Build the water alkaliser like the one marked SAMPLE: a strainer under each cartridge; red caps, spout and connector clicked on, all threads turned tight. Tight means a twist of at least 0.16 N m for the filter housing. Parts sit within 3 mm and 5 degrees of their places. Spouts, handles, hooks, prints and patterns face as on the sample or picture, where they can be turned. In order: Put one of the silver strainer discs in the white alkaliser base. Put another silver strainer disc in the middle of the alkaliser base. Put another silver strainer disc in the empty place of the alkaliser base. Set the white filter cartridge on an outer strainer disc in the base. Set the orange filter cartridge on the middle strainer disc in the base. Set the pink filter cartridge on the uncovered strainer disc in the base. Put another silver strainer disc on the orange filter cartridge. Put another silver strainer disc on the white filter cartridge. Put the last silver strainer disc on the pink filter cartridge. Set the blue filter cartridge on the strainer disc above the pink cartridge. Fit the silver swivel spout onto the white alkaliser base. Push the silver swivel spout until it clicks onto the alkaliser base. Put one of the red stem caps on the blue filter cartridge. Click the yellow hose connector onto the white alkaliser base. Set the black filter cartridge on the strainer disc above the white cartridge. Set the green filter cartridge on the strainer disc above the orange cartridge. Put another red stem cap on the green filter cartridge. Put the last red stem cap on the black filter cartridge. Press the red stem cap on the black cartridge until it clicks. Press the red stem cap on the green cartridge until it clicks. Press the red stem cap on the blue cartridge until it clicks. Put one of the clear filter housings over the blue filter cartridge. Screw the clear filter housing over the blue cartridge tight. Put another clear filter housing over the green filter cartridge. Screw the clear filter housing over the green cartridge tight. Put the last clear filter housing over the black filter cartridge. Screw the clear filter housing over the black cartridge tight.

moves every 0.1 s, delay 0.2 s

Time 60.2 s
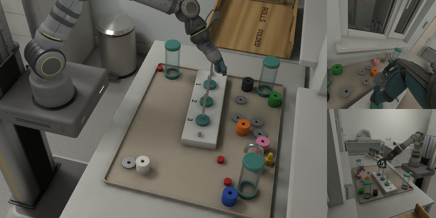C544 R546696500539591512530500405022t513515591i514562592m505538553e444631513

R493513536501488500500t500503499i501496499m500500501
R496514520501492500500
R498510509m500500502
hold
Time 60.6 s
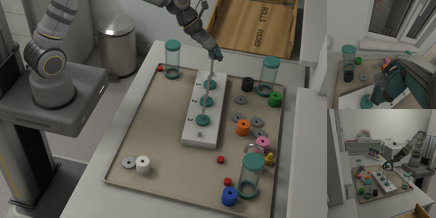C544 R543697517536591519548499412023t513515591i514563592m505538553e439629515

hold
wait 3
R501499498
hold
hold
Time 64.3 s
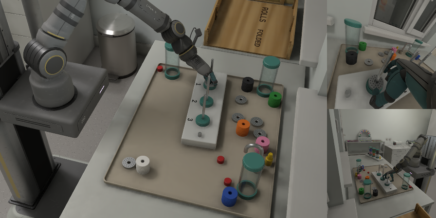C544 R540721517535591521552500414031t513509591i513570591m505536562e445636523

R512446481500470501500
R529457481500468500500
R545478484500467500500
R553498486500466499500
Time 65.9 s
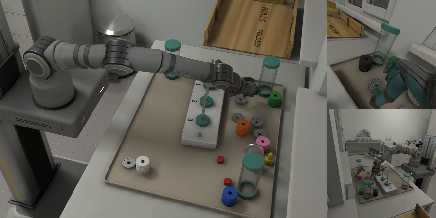C544 R570733507496591541600500508031t513509591i513570591m505536562e471668476

hold
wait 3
R500499501
hold
hold
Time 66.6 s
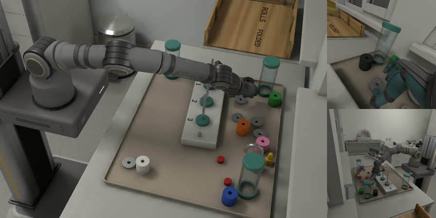C544 R569733507497591540600500508031t513509591i513570591m505536562e471668476

hold
hold
R499506500
R498512500t500502499i500497500
R498518500t501504499i501495500
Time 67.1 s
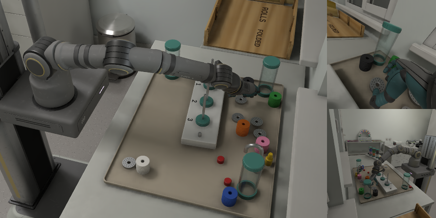C544 R570733507497591540600500508031t513509591i513570591m505536562e471668476

R498518499
R499513499t501505500i501495500
Ri500495500
Rt500504500i500495500
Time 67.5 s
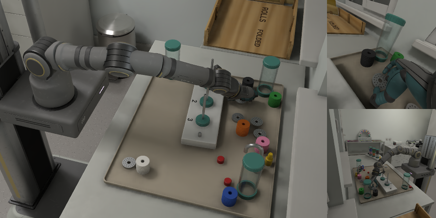C544 R569739507496591541600500508026t513513590i514565591m505536562e471671476

R500501500t499500500i500499500
Rt499503499i500497499m500500498
Rt500506499i501494498m500500497
R500496500t500507499
R500487500t500508499i501492498m500500497
R499472499t500507499i501493499m500500497
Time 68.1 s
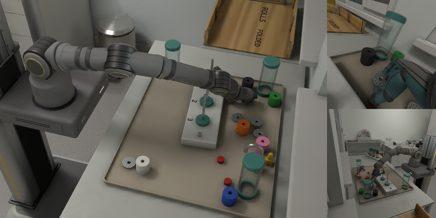C544 R569739507497591540600500508022t514515590i514563591m505536560e471671476

R496457499500501500500t500504499i501496499
R492445497500502500500t500503499m500500497
R487438495500503500500i500496499
R480436493500503500500i500496499
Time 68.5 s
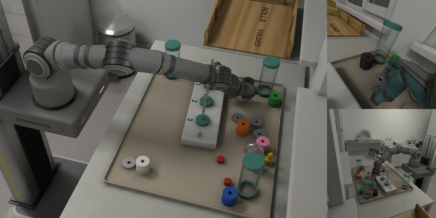C544 R569733507497591540600500508022t513515590i514563591m505536557e470667476

R473438490500503500500m500501499
R464443488500503500500
R456450485500503500500t500503499i501495499m500501499e455451487
R449461483t500504499i501494498m500500499e450455487
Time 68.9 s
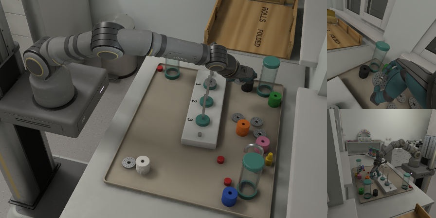C544 R562710505499592540600500504022t514515590i514563591m505537555e459647473

R445474482500502501500t500505499i501493498m500500498e448461489
R450489483500502501500t500506499
R461501487t500507499i501492498
R475507491
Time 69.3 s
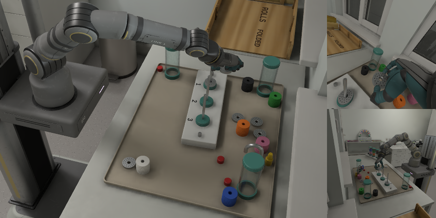C544 R546698499500592540600499500022t514515590i514563591m505537554e443633469

hold
R495503498t500505499i501494499
Rt500503499i501496499
Rm500500501
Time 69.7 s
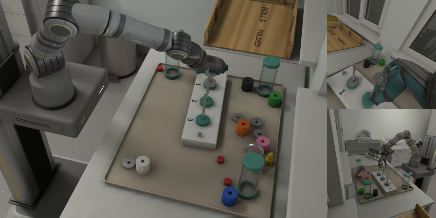C544 R538699496501592540600500499022t513515591i514563591m505537553e438631468

hold
R500500500i500496499
R499503500
R499506500
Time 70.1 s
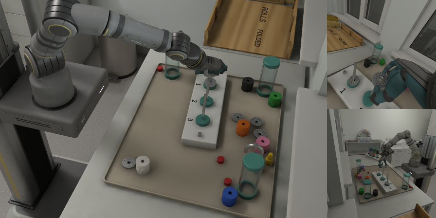C544 R538699496500592540600500500022t513515591i514563591m505537554e438631468

R499509500
R500510500
R500511500
R500514500
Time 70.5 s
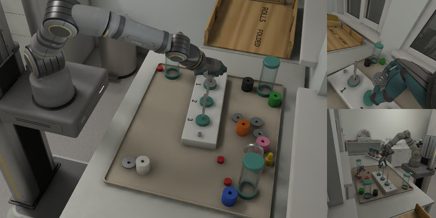C544 R537701496500591540600500500023t513515591i513563591m505537554e438631468

R500521499
R500528499
R500534499
R500537500
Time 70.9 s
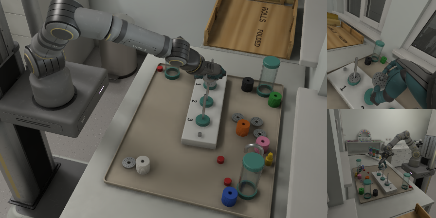C544 R537707496500591540600500500023t513515591i513563591m505537554e441633466

R500539500
R500539500t500502499i501497499m500500501
R500535499t500501500i500499500m500500501
R499529500t500499500i500501500m500500499
